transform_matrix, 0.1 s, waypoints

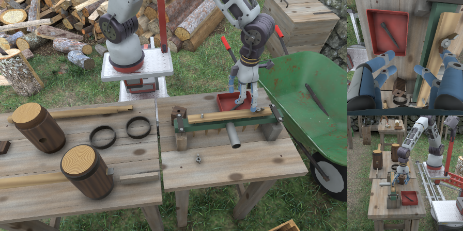R 658 437 157, 0 0 -100, 100 9 0, 90, tips 19 -28 146, 18 78 144, -18 28 147, -18 -27 146. Base. Camera 1194 147 739, -63 5 -78, 11 99 -3
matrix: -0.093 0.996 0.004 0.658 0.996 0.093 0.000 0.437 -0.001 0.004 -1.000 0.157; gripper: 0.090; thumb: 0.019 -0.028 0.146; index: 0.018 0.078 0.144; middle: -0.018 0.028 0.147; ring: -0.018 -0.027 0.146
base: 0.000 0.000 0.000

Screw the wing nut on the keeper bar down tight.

matrix: -0.086 0.996 -0.003 0.638 0.996 0.086 -0.007 0.449 -0.007 -0.004 -1.000 0.157; gripper: 0.087; thumb: 0.019 -0.028 0.145; index: 0.018 0.075 0.145; ring: -0.018 -0.028 0.146
